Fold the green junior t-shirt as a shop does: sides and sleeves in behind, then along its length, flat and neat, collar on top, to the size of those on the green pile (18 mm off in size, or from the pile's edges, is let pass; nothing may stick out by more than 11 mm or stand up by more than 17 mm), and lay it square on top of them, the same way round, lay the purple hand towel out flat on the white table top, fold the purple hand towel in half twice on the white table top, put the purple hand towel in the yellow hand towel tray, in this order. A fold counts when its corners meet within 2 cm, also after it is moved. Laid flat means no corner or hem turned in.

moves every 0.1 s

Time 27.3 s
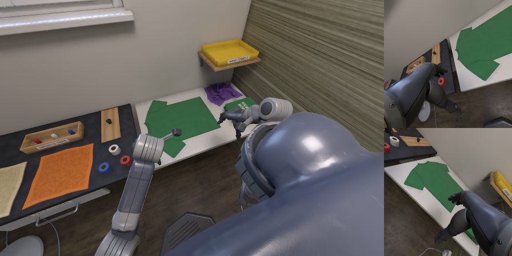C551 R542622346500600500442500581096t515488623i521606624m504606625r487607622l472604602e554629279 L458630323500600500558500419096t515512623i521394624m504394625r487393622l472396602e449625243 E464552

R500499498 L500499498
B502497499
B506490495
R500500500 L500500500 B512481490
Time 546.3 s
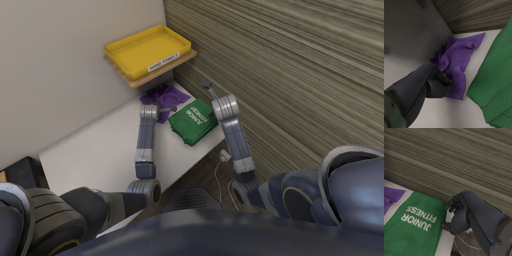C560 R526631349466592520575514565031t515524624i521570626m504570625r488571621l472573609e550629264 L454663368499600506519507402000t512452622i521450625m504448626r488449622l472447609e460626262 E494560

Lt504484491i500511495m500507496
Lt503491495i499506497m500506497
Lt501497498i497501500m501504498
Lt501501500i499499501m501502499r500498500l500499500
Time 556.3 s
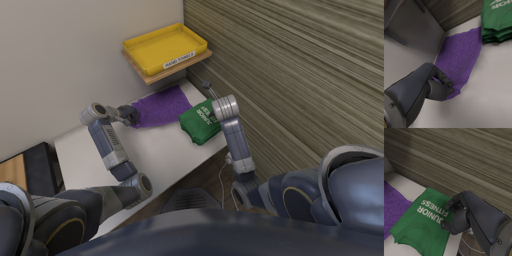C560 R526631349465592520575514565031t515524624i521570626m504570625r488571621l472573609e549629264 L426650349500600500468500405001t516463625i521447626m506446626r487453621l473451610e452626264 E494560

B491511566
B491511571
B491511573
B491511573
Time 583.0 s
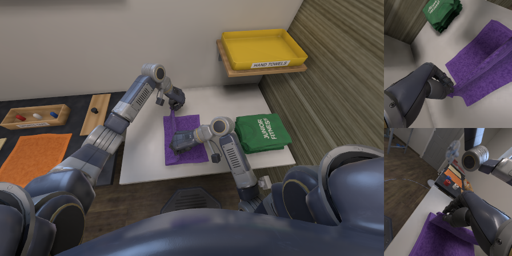C560 R486642305472596497405472490000t515540625i521553626m501552626r488547622l472549609e553629248 L478643366471595509404472489000t516460625i522446627m506450626r487453622l472451609e428602297 E494560

R518513502500500502500 L517512502501500502500
R517514501 L517514501501500502500
R516515501500500501500 L516514501501500502500
R515516501500500502500 L515515501501501502500
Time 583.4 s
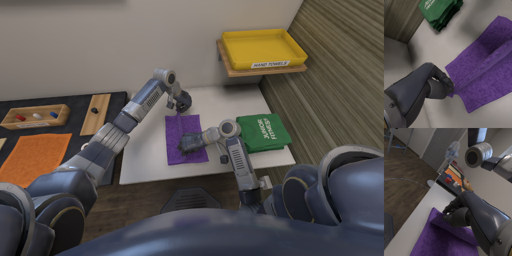C560 R493649306469595497406469490000t515540625i521553626m501552626r488547622l472549609e552629243 L485649367468594510405469489000t516460625i522446627m506450626r487453622l472451609e433601299 E494560

R514516500 L514516501501501502500
R513516501499500501500 L513516501501500502500
R512515501499500501500 L512515501501500502500
R512515501500500501500 L512514500
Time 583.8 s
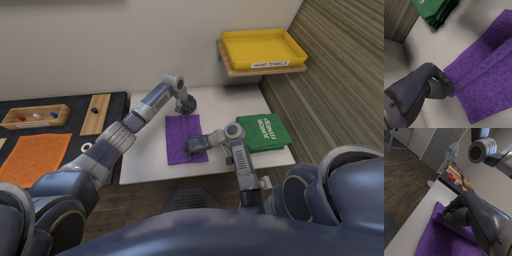C560 R499656306467594496406466490000t515540625i521553627m501552626r488547622l472549609e551629241 L491656367465593511406466490000t516460625i522446627m506450626r487453622l472451609e439601300 E494560

R512514500 L512513500501501501500
R511512500 L510512500
R506507500500500500500 L506507500501500500500
R502502499
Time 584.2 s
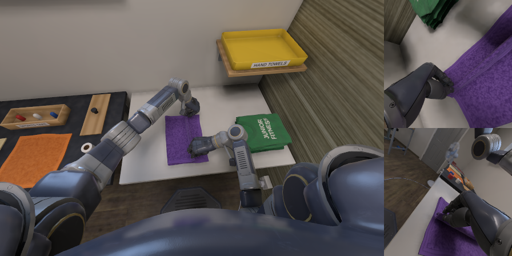C560 R502660307466594496407466490000t515540625i521553627m501552626r488547622l472549609e550629240 L495660368465593511407466490000t516460625i522446627m506450626r487453622l472451609e442601301 E494560

R500500499
hold
hold
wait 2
L499500500
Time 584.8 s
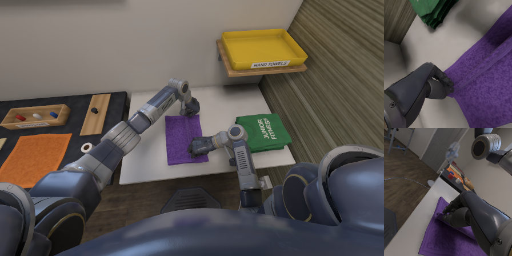C560 R502660307466594496407466490000t515540625i521553627m501552626r488547622l472549609e550629240 L494660368465593512407466490000t516460625i522446627m506450625r487453622l472451609e442601301 E494560

hold
hold
hold
R502501499 L501500499
R505503499 L504502500501500501500
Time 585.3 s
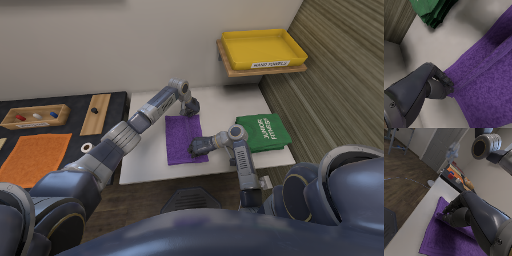C560 R503661307466594496407466490000t515540625i521553627m501552626r488547622l472549609e550629240 L495661368465593512407466489000t516460625i522446627m506450625r487453622l472451609e443601301 E494560

R507504499500500501500 L506505500
R508505500 L507506500
R509507500500500501500 L507506501501501501500
R510509500m504485492 L508507501
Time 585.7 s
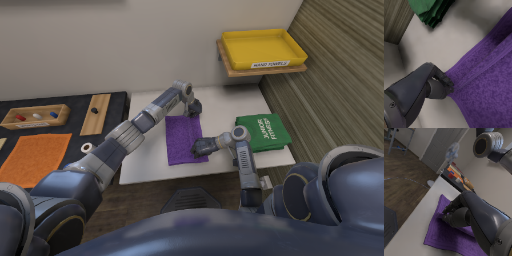C560 R507663307465593496407464490000t515540625i521553627m501553626r488547622l472549609e549629240 L498664369463592513407465490000t516460625i522446627m506450626r487453622l472451609e446600301 E494560

R509509499500500501500 L508508501501500501500
R508509499 L507508501502500501500
R508509500499500501500 L506507501
R507508499 L505507501501501501500
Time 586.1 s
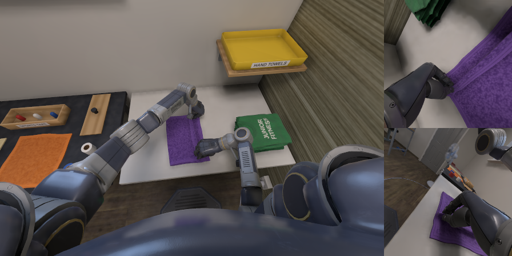C560 R510667308463593496408463490000t516540625i522553627m506553627r488548622l472549609e549629241 L501668369462592514407464490000t517460625i522446627m506450626r487453622l472451609e450600302 E494560

R505507499 L504505501
R503505499500500500500 L503504500501500501500
R502503498
hold
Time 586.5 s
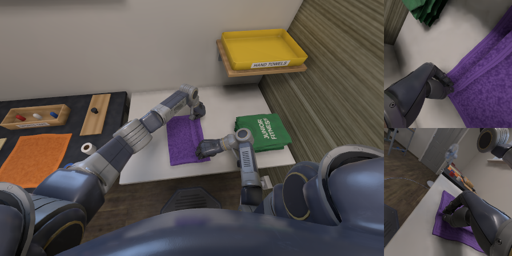C560 R512669308463593496408462490000t516540625i522553627m506553627r488548622l472549609e549629242 L502669370461591515408462490000t517460625i522446627m506450626r487453622l472451609e452599302 E494560

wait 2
R500500498t505542475i497474487m499487492r500501500l500502501 Lt504458476i497526488m499510494r500498500l499498500
R501500498t502521489i499492496m498499496r499508500l498508501 L500499500t501479490i498509496m499498498r499489501l499492501
R501499498t499494498i499509499m498512499r499518500l499518501 Lt499506498i499489499m498484500r499484501l499482501
R501499499t499484499i499511498m500515499r500520500l500520500 L500498500t498516500i500486500m499480501r500483500l500480500
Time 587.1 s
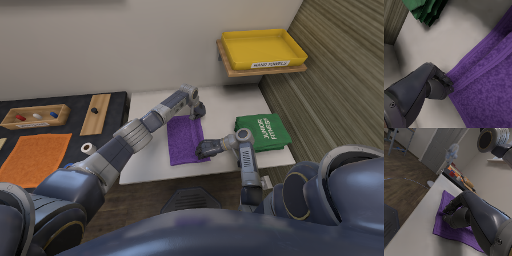C560 R512669308463593496408462490002t515539624i522556626m504557625r487556622l471557610e549629242 L502669370461591515408462490001t517460624i521443627m505445625r487444622l471443610e453599302 E494560

R501499499t500481500i499517498m500515500r501516499l501514499 Lt498520500i500482499m499482500r501489499l501486499
R501498499t500486501i500513500m500508500r501508499l501507499 L500498498t499514501i500490499m500492500r501491499l501493499
R500495499t500495500i500506500m500502500r500502500 L499496498500500499500t500505500i500497499m500499500l501497500
R498493499500500499500t500500501i500500501 L498493498t501500500
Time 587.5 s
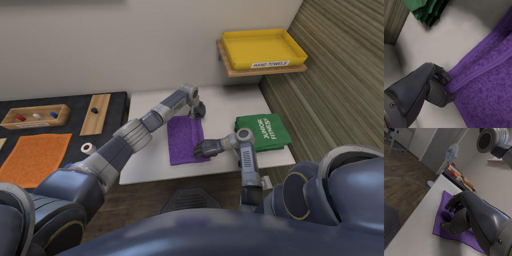C560 R512668308463593496408463490034t515522624i521571625m504571625r488571621l472572609e549629241 L503668370462591515408463489034t515478624i521429625m504429625r487431621l472428609e452599302 E494560

R497490499500500498500t500501500 L498491497500500498500t500499500m500501500
R497489499501500498500 L498490497i500501500
R497488498501500497500t500501500 L497489498500500497500
R496487498501500496500 L496488498500500496500
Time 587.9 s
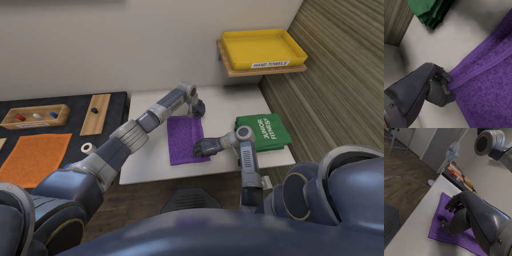C560 R512664308466594496407466490032t515523624i521570626m504570625r487570622l472572609e549629241 L502664369465592515407466490032t515477624i521430625m504430625r487430621l472428610e449600302 E494560

R496486499501500495500 L496488498500500496500
R496487499500500494500 L496487498499500496500
R495487499500500494500 L496487498499500495500
R496488499501500495500 L495488498500499495500
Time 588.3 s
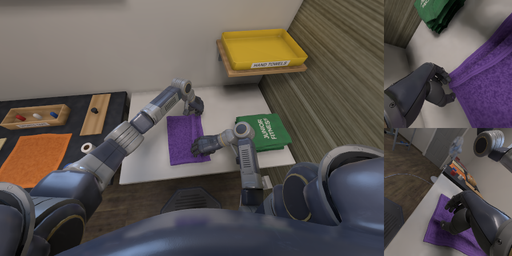C560 R510658308474597497404474490031t515524624i521570626m504570625r487570622l472572609e550629241 L501659369471595514404472490032t515477624i521430625m504430625r487430621l472428610e444601301 E494560

R496490499501500495500 L495489498500499496500
R496491499501500495500 L496490498499500496500e492498501
R497492499501500496500 L496491499499500497500
R498494499500500497500 L497493499500500498500
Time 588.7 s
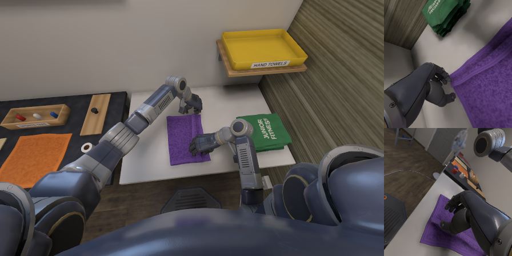C560 R509654308481598498402481489031t515524624i521570626m504570625r487570622l472572609e551629242 L499655369476596513403478489032t515477624i521430625m504430625r487430621l472428610e441602300 E494560

R499497499 L498496499
L499498499500500499500
L500499499
hold
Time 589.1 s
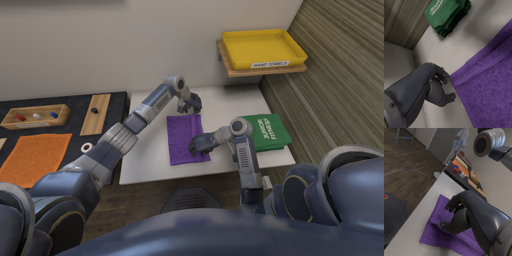C560 R509654308483598498402483489031t515524624i521570626m504570625r487570622l472572609e551629243 L499654369478597513403479489032t515477624i521430625m504430625r487430621l472428610e440602300 E494560

hold
hold
R496501500501500499500 L498501497499500499500
R493503501501500498500 L495503495498499497500
R491504502500500497500 L494504495498499496500
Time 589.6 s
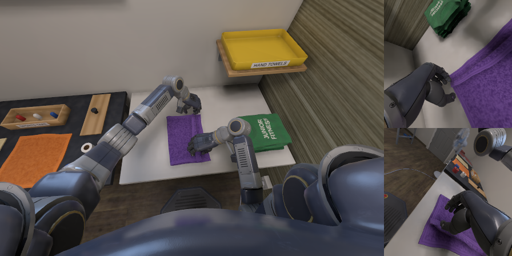C560 R507654308484599498402484489031t515524624i521570626m504570625r487570622l472572609e551629243 L498655368480597512402481489032t515477624i521430625m504430625r487430621l472428610e439603299 E494560

R491504503500500497500 L494504495498499496500
R492505503501500498500 L494504495498500496500
R493505503501500498500 L494505494498500496500
R493505503500500497500 L495506494497500496500
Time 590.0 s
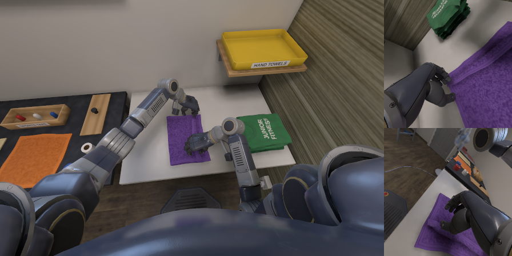C560 R504657310488599499401488489031t515524624i521570626m504570625r487570622l472572609e552629246 L495657366486599509401487489032t515477624i521430625m504430625r487430621l472428610e437606296 E494560

R492506503500500497500 L495505494498500496500
R492507503501500498500 L495506494498499497500
R493507504501500498500 L495507494498499497500
R493507504500500498500 L496507494498500497500
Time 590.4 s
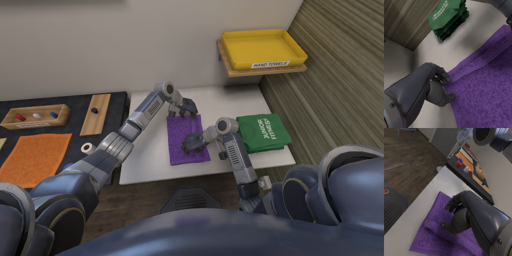C560 R501660312492600499401492489031t515524624i521570626m504570625r487570622l472572609e552629248 L494660363491599505401492489032t515477624i521430625m504430625r487430621l472428610e436608294 E494560

R493508504501500498500 L496507494498500496500
R494509505501500497500 L496509493498500496500
R494509506 L496509492498500497500
R494510505500500498500 L496509493498500497500
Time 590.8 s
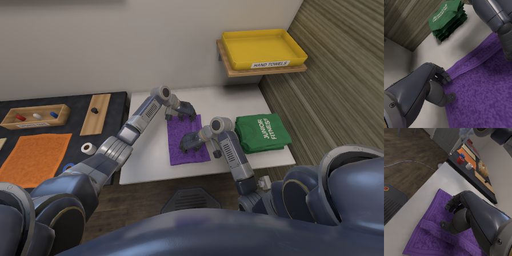C560 R498664314496600499401496489031t515524624i521570626m504570625r487570622l472572609e553630252 L492664361497600502401497489032t515477624i521430625m504430625r487430621l472428610e435610291 E494560

R494511505 L497510493498500497500
R496510504501500499500 L499509494
R499508502501500499500 L501508496500500499500
R505506501 L506507498
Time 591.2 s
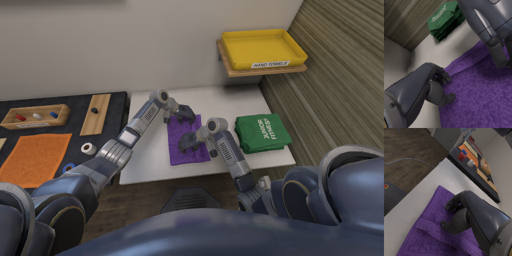C560 R497669316498600500401498489031t515524624i521570626m504570625r487570622l472572609e553630254 L492668358500600500401500489032t515477624i521430625m504430625r487430621l472428610e435612289 E494560

R510505501 L511505499
R513503501 L513502500
R514501501 L513500500
R513500500 L514499501
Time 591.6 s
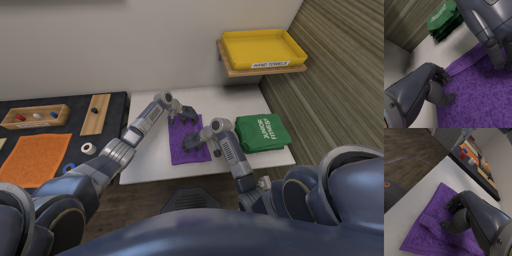C560 R502670317498600500401498489031t515524624i521570626m504570625r487570622l472572609e552630252 L497670359500600500401500489032t515477624i521430625m504430625r487430621l472428610e438611290 E494560

R513500500 L514499501
R514500501 L514499501
R515500501 L514499500500500500500
R514499501 L513500500
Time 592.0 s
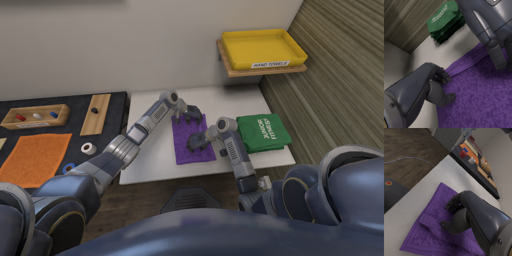C560 R508670318498600500401498489031t515524624i521570626m504570625r487570622l472572609e552630251 L503670360500600500401500489032t515477624i521430625m504430625r487430621l472428610e441610293 E494560

R514499501 L514500500
R514500501 L514499501
R514500501 L514499501
R514500501 L514500500
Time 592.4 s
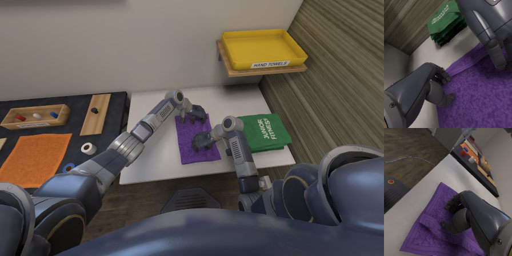C560 R514670319498600500401498489031t515524624i521570626m504570625r487570622l472572609e552630251 L509670360500600500401500489032t515477624i521430625m504430625r487430621l472428610e445608295 E494560

R514499501t499499500 L513499500
R512499500 L512499501
R511499500 L511499500
R510497500t500499500 L510496500
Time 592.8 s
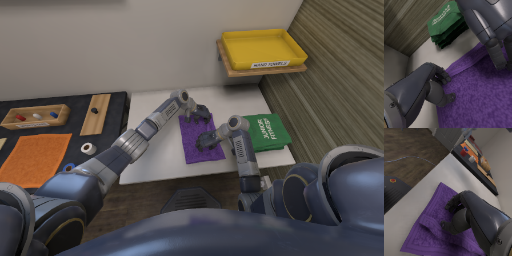C560 R519670319498600500401498489031t514524624i521570626m504570625r487570622l472572609e551630251 L515670361500600500401500489032t515477624i521430625m504430625r487430621l472428610e449606296 E494560

R509493500 L509492500
R506489498 L505489501
R503488498t501500500 L502488500
R501489497 L500489499
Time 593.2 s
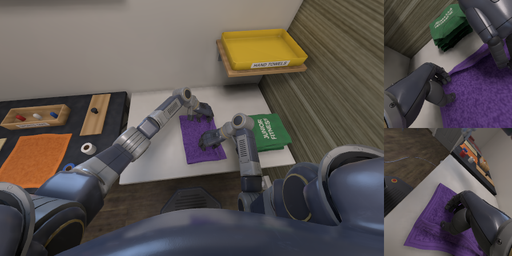C560 R522666319498600500401498489032t515523624i521570626m504570625r487570622l472572609e551630251 L517666361500600500401500489032t515477624i521430625m504430625r487430621l472428610e450605298 E494560

R499489498 L499489499
R499489497t500501500 L499489500500500501500
R499490497 L499489500
R498490497 L499490499500500502500
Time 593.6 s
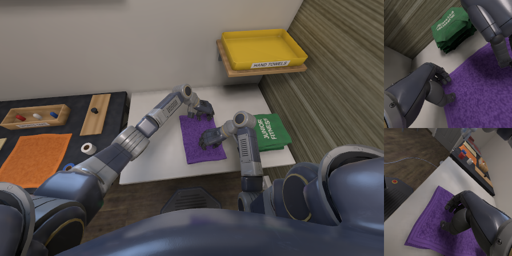C560 R522662318498600500401498489031t515524624i521570626m504570625r487570622l472572609e551630252 L517662362499600500401499489032t515477624i521430625m504430625r487430621l472428610e449604298 E494560

R498490497 L498490499e496495505
R498490497 L498490500500500501500
R497490497 L497490499500500502500
R496490497 L496490499500500502500
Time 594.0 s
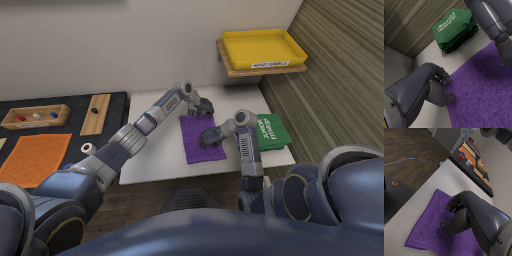C560 R521657317498600500401498489031t515524624i521570626m504570625r487570622l472572609e552630252 L516658362496600500401496489032t515477624i521430625m504430625r487430621l472428610e448603300 E494560

R496491497 L496491499
R498495498 L498495499500500501500
R499498499
hold
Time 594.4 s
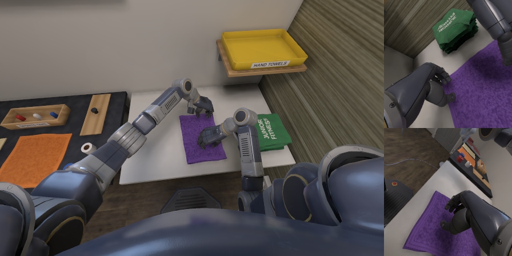C560 R521655317498600500401498489031t515524624i521570626m504570625r487570622l472572609e552630253 L516655362495600500401495489032t515477624i521430625m504430625r487430621l472428610e447602300 E494560

hold
B499499500
B491496500
B478490501
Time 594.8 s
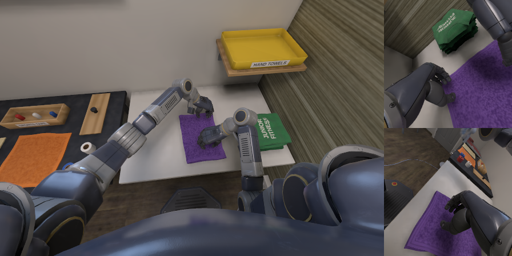C560 R521655316498600499401498489031t515524624i521570626m504570625r487570622l472572609e552629252 L516656361495600499401495489032t515477624i521430625m504430625r487430621l472428610e448602299 E494560

L501497496500500500500 B464484502
B456481503
B455480503
B461483502
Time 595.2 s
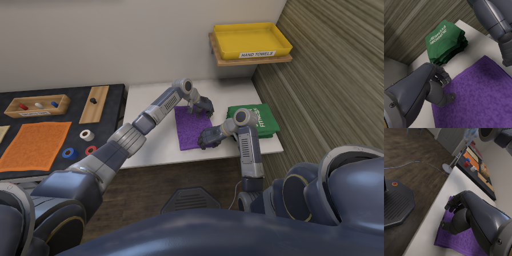C559 R520655317498600500401498489031t515524624i521570626m504570625r487570622l472572609e550630256 L515655362495600500401495489032t515477624i521430625m504430625r487430621l472428610e445602304 E494560

B473488501
B488495501
hold
hold
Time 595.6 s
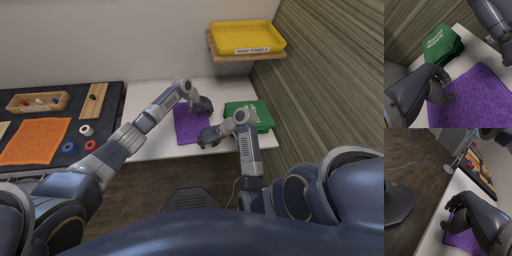C559 R520655317498600500401498489031t515524624i521570626m504570625r487570622l472572609e552630253 L515655362495600499401495489032t515477624i521430625m504430625r487430621l473428610e447602300 E494560

hold
hold
hold
hold
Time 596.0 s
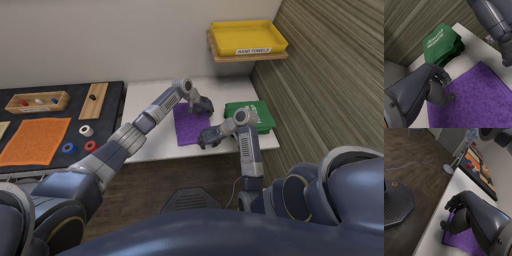C559 R520655317498600500401498489031t515524624i521570626m504570625r487570622l472572609e551630253 L516655362495600500401495489032t515477624i521430625m504430625r487430621l473428610e447602300 E494560

hold
hold
L499500500
Ri500499500m500501500 L499499499t500499500
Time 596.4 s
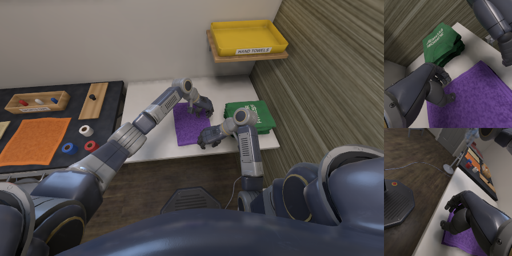C560 R521655317498600500401498489031t515524624i521570626m504570625r487570622l472572609e552630252 L516656362495600499401495489032t515477624i521430625m504430625r487430621l472428610e447602300 E494560

Rm500499500 L496498499500498500500m500501500
L491496501500495500500
L487496503500493500500
L486496504499492500500
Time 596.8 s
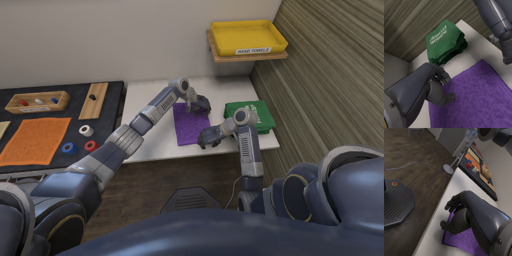C560 R521655317498600500401498489030t515524624i521569626m504569625r487570622l472572609e552630253 L511654363495600499402495481030t515476624i521430625m504431625r487430621l473428610e445603299 E494560

R500499503500502500500 L485496505499492500500
R501497507500503499500 L484495506499491499500
R501496510500504499500 L483495506499490499500
R501496511499506500500 L482496507499489500500
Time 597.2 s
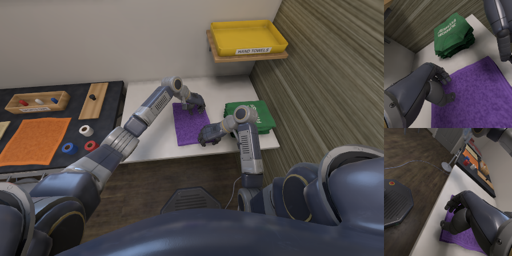C560 R521654320499600499400499494030t515524624i521569626m504569625r487570622l472572609e552630255 L504652366496600496406495467030t515476624i521430625m504431625r487430621l473428610e441605298 E494560

R501496513499507500500 L481496508499488500500
R502496515499507499500 L481497509499487500500
R502496516499507499500 L482498510499487500500
R501496517500508500500 L483499510499487500500
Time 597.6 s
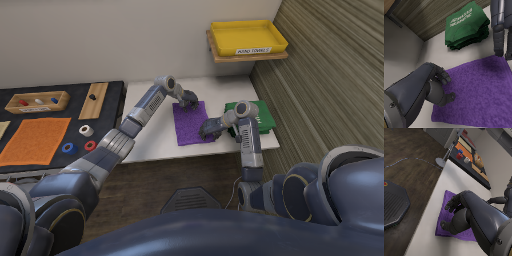C560 R522652327499600497400500505030t515524624i521569626m504569625r487570622l472572609e553629260 L496652371497600494414494449030t515476624i521430625m504431625r487430621l472428610e437606296 E494560

R500496518500509500500 L483500511499486499500
R500497519499509499500 L483500511499485499500
R500499521499510499500 L483501512499485499500
R499500522499510500500 L484501513498485499500
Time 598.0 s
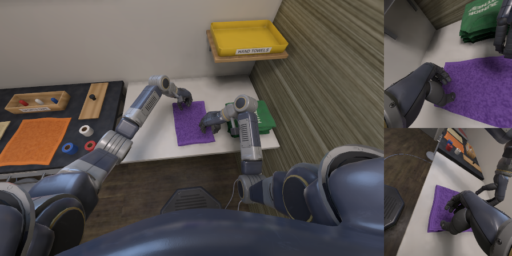C560 R522652337500600496402501520030t515524624i521569626m504569625r487570622l472572609e553628266 L489652376501600491428495431030t515476624i521430625m504431625r487430621l472428610e435606295 E494560

R499499523499510500500 L485502513498485500500
R499500524499510500500 L485501513499485500500
R499500525499511500500 L486501512499485499500
R498500526499511501500 L487502512499485499500
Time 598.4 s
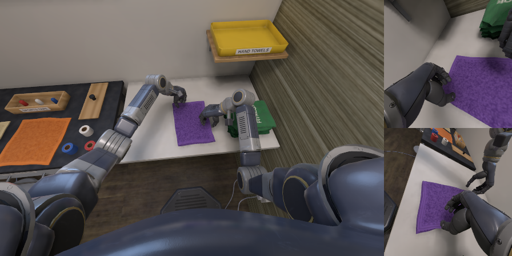C560 R521652348499600493407501536030t515524624i521569626m504569625r487570622l472572609e554627273 L483653382504599489446493416030t515476624i521430625m504431625r487430621l472428610e435606296 E494560

R498500526499511501500 L489502512500486499500
R498501526499511500500 L490503512500486500500
R498502526499511500500 L491504511500486500500
R498502526500511500500 L492506510500487499500e500496504
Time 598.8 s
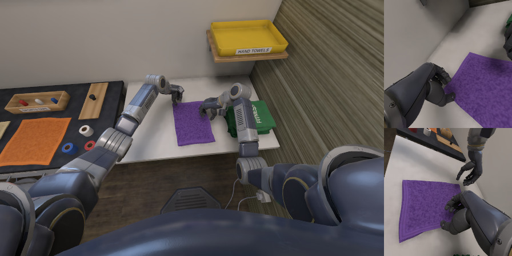C560 R520653360497600491414502551030t515524624i521569626m504569625r487570622l472572609e553624280 L479655388508599490465493407030t515476624i521430625m504431625r487430621l472428610e436605297 E494560

R498501526500511500500 L493508509501488499500e501496503
R498501526499511501500 L493509509501489499500e504498502
R498502526499511501500 L495510507501490499500e506499502
R498502525500512500500 L495511507502490500500e505498502
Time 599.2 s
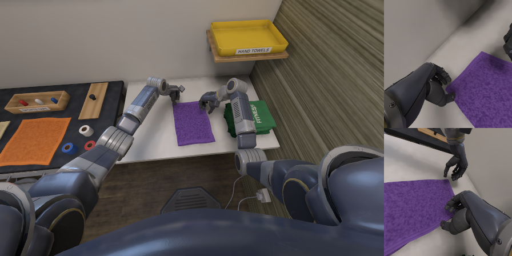C560 R520654372495599490424502565030t515524624i521569626m504569625r487570622l472572609e552621287 L476660392511599492481495402030t515476624i521430625m504431625r487430621l472428610e437604297 E494560

R497502523500511500500 L496511506502491500500e506498503
R497504522500511500500 L496510505501492500500
R498505522500511500500 L497508504501493500500
R497506521500510500500 L498506504501495500500
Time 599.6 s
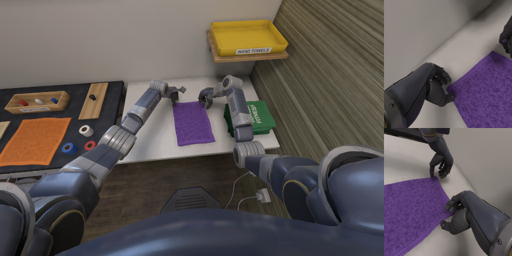C560 R518656382493599490436503576030t515524624i521569626m504569625r487570622l472572609e551618293 L475664395512599495492496400030t515476624i521430625m504431625r487430621l472428610e439604298 E494560

R497507519500510500500 L499503502501497500500
R497507518500510500500
R497507517500509500500
R497507516501508500500
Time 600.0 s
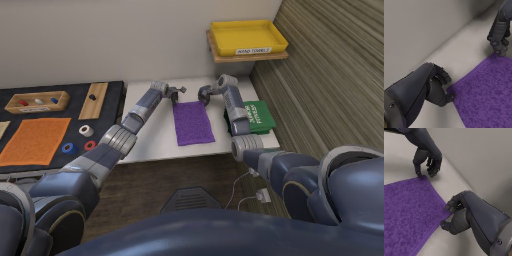C560 R517660391492599491447504585030t515524624i521569626m504569625r487570622l472572609e549614298 L475665396512599496494497400030t515476624i521430625m504431625r487430621l472428610e440603298 E494560

R497507515501508500500
R497507513500507500500
R497506512500506500500
R498506511500506500500
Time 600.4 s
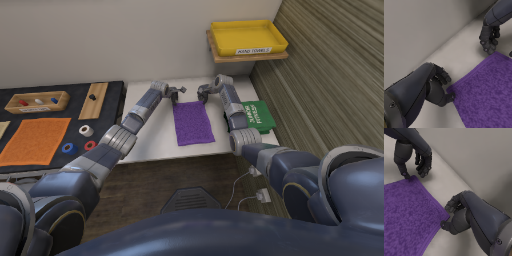C560 R516663397490599491456504590030t515524624i521569626m504569625r487570622l472572609e547611302 L475665396512599496494497400030t515476624i521430625m504431625r487430621l472428610e439603298 E494560

R499504509500506500500
R498503507501504500500
R498502503501502500500
hold
